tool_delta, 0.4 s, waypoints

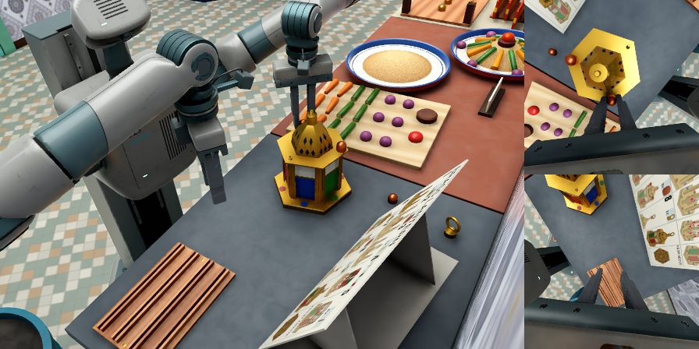R -131 553 584, 0 100 0, 35 0 -94, 42. L 50 643 893, 0 100 0, -99 0 -12, 22. Base. Camera 794, -5 67 74, 100 8 0

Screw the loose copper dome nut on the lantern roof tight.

R500500500 L501500500500500551494 B500500500
